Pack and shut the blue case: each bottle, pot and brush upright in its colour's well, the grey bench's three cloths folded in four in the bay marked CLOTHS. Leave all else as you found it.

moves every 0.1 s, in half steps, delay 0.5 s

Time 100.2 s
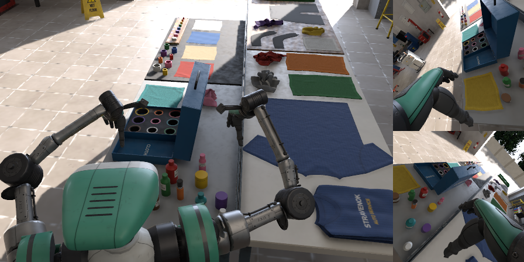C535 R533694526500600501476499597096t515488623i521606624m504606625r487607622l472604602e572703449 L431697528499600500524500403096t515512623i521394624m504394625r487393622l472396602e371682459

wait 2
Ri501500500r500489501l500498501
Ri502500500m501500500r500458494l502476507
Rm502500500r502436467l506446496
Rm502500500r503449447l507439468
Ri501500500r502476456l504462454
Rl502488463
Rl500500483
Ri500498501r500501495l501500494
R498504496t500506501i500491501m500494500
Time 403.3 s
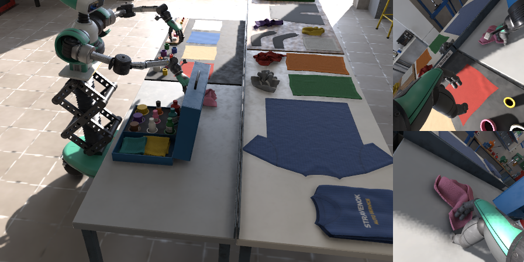C535 R488793769506600496579493439038t514521624i524573625m506574625r490540566l478539560e395730739 L465742857500600500409500542045t515484624i523423625m506423625r490459566l479461559e379711920

Rt500505500i500494500m500495500
Ri500494500m500495500
Rt500505500i500495500m500495500
Rt500505500i500494500m500495500
Rt500505500i500494500m500495500
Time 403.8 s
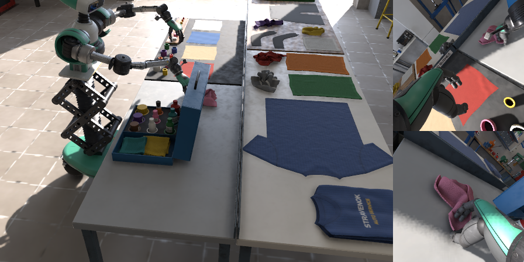C535 R488793769506600496579493439033t515522624i524571626m506570625r490540566l478539560e395730739 L465742857500600500409500542045t515484624i523423625m506423625r490459566l479461559e379711920

Rt500506500i500494500m500495500
Rt500506500i500493500m500495500
Rt500506500i500493500m500495500
Rt500506500i500493500m500495500
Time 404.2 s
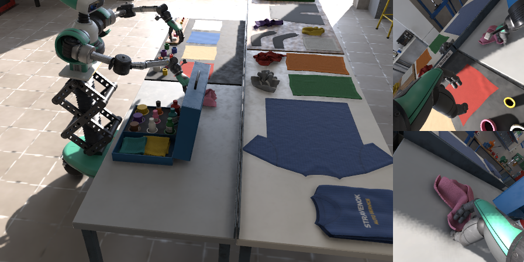C535 R488793769506600496579493439023t515526625i524565626m506564625r490540566l478539560e395730739 L465742857500600500409500542045t515484624i523423625m506423625r490459566l479461559e379711920

Rt500506500i500493499m500495500
R498506501t500506500i500493499m500495500
Rt500507499i499494498m500495500
Rt500509499m500494500
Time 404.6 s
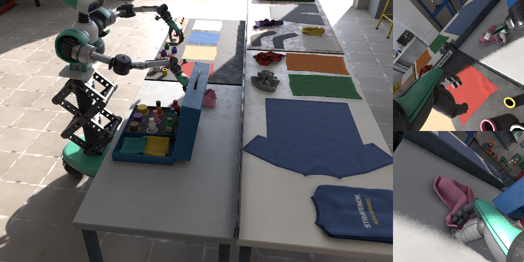C535 R488793769506600496579492439011t515532625i524558626m506558625r490540566l478539560e395730739 L465742857500600500409500542045t515484624i523423625m506423625r490459566l479461559e379711920

Rt501509498m500497499
Rt502519494i497492497m499493496r500500498l501501498
Rt503528488i496487495m499488493r500500497
Rt504531486i495485494m499486492l501500497
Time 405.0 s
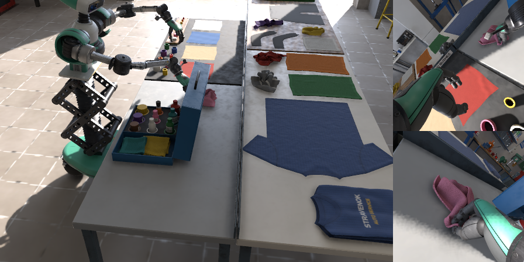C535 R488793769506600495579492439001t515536626i525551626m506553626r490540566l478539560e395730739 L465742857500600500409500542045t515484624i523423625m506423625r490459566l479461559e379711920

R498502501r500500497l500500497
R500498500r500500497
R499496498t506529487i497485493r500500497l500500498
R499492498i498484493m504489494r500500497l501501498
R497490499l501501498
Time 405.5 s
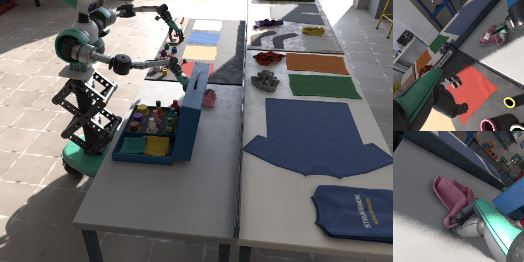C535 R488793769506600495579492439000t514539626i525551626m507552626r490540565l479540558e395730739 L465742857500600500409500542045t515484624i523423625m506423625r490459566l479461559e379711920

R497492499r500501497l500501498
R498496501m497487493l500500498
Rl500500498
Rr499501498l500501498
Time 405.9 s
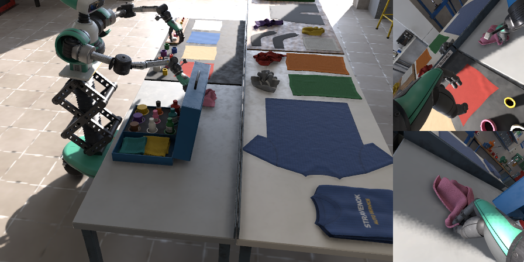C535 R488792769506600495579493439000t511540625i520551626m501550625r490540561l479540555e395729739 L465742857500600500409500542045t515484624i523423625m506423625r490459566l479461559e379711920

hold
R497498499500498500500r500501499 L499500498
R492492497500494500500r500502499e500490482 L497500495500504500500
R487488495500492500500 L498502490500506500500
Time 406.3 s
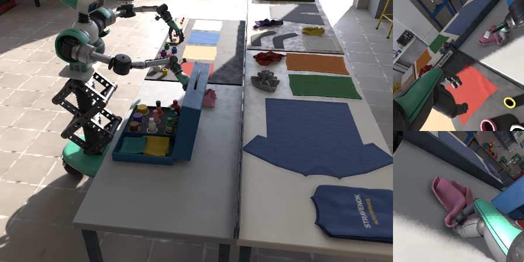C535 R488791769506600495579493439000t515540625i522551626m509552626r490541558l479541553e395729738 L465742857500600500409500542045t515484624i523423625m506423625r490459566l479461559e379711920

R485486496500490500500 L497502488500506500500
R480488496501486502500 L497502488500506500500
R478484495501484502500 L498502487500508500500
R472482493500482500500 L498502487500508500500
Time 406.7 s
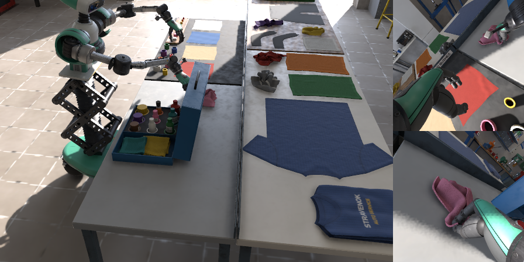C535 R487791769506600496580493440000t514540625i522551626m508552626r490542556l478542551e395729737 L465742857500600500409500542045t515484624i523423625m506423625r490459566l479461559e379711920

R464482490500476500500 L497502488500508500500
R458484487500470500500 L496502486500508500500
R455488484503468501500 L496504482500510500500
R452492483501466502500 L496504478500514500500
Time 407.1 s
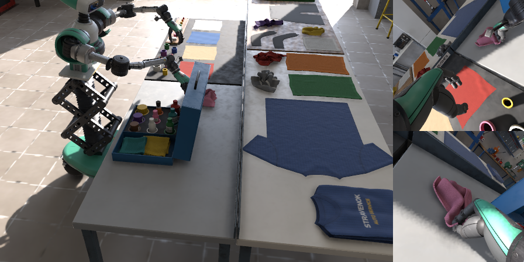C535 R484788768506600496585493448000t514540625i522551626m508552626r490543556l478542551e394727730 L465742854500600500412500547045t515484624i523423625m506423625r490459566l479461559e380711920

R451496481501466502500e463488436 L494506474500516500500
R452498483501466502500e461486441 L493506472500518500500
R454498482500468500500e458490445 L494508469500520500500
R454498482500468500500e458490449 L494508468500520500500
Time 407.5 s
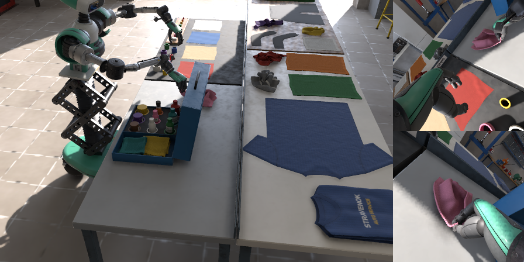C535 R476784766507600497593492465000t514540625i522551626m508552626r490543556l478542551e389726717 L464743852500600500415500552045t515484624i523423625m506423625r490459566l479461559e381712919

R452500483501468502500 L494508468500518500500
R452500483503468501500 L494506468500520500500
R449502480503470501500 L494506469498520501500
R446504479500470500500 L494508468498520501500
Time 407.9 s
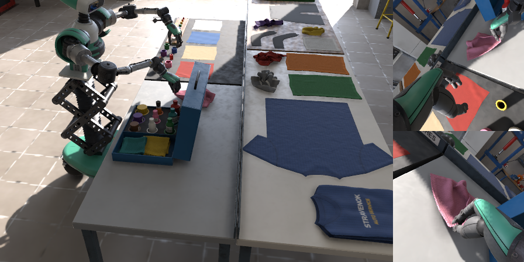C535 R466784763507600499599493489000t514540625i522551626m508552626r490543556l478542551e381724704 L463744846500600500422500562045t515484624i523423625m506423625r490459566l479461559e383712917

R445506482500470500500 L494508468499520498500
R447506481500472500500 L492508469500520500500
R447506481501472502500 L493506470500518500500
R448508483501472502500 L493506472500516500500
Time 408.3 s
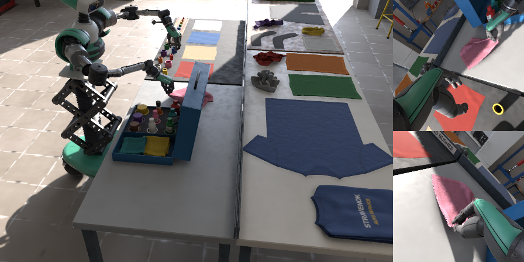C535 R455784759507600501599493512000t514540625i522551626m508552626r490543556l478542551e372722693 L462746839500600500432500573045t515484624i523423625m506423625r490459566l479461559e386714915

R449508482501472502500 L495506476500514500500
R455506484501476502500 L495506480500512500500
R465504488500482500500e472486487 L498504486500510500500
R480502494500488500500 L498502492500506500500
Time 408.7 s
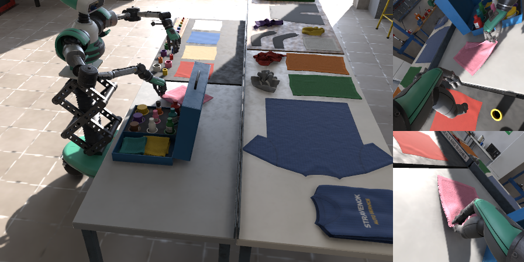C535 R443785755507600502594492533000t514540625i522551626m508552626r490543556l478542551e360720685 L460748832500600500444500583045t515484624i523423625m506423625r490459566l479461559e389715912

R492500497
L500498500
hold
hold
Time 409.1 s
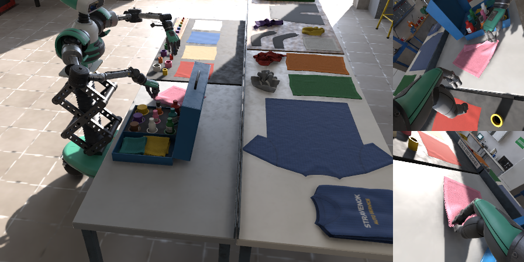C535 R433787751506600503586493550000t514540625i522551626m508552626r490543556l478542551e350718680 L459749827500600500452500588045t515484624i523423625m506423625r490459566l479461559e392717909

L498506492500502500500t500496500i500504500m500504500e500496500
L499516483498504501500t500493499i500503499m500503499
L501528473497508499500t500497500i500502500m500502500
L502540462497510499500t500495500i500502500m500502500
L502550448497512499500t501488498i500506499m500506499r500500498l500500498
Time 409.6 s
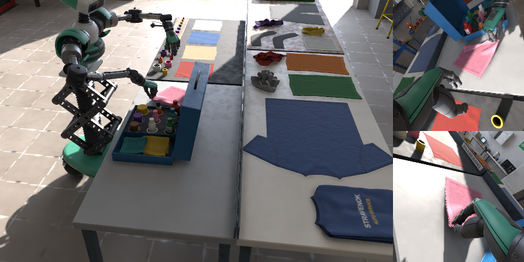C535 R431787751506600504584493553000t514540625i522551626m508552626r490543556l478542551e348717679 L459749826500600500454500589045t515484624i523423625m506423625r490459566l479461559e393717908

L500560440497514499500t500498500i500501500m500501500r500501500l501500500
L500566434496516497500t500504500l500500501
L500566434496516497500
L502562439496512497500
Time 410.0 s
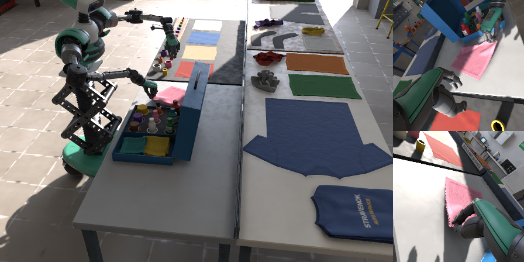C535 R431787751506600504584493553000t514540625i522551626m508552626r490543556l478542551e348716679 L459754822500600499458501591038t515479624i523426625m506426625r490459566l479461559e394718907

L502556448497508499500e517520461
L501546460497506499500
L502534468
L501530475499502498500
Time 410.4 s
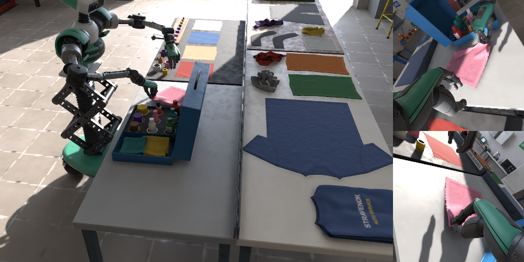C535 R431787751506600503584493553000t514540625i522551626m508552626r490543556l478542551e348716679 L459767809501600497468503595033t515476624i523428625m506428625r490460565l479461559e399724899

L500526478
L502522481500502500500
L501516484
L500508491
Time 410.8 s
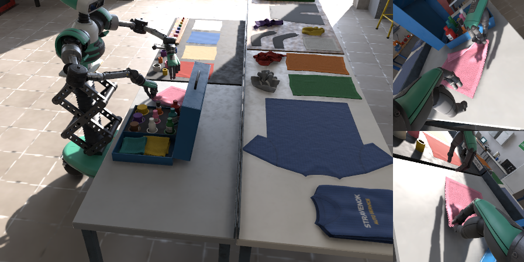C535 R432787751506600504584493553000t514540625i522551626m508552626r490543556l478542551e348716679 L460778798501600495474505596037t515479624i523428625m506427625r490460566l478461560e402729890

hold
hold
L498506501
L498514501
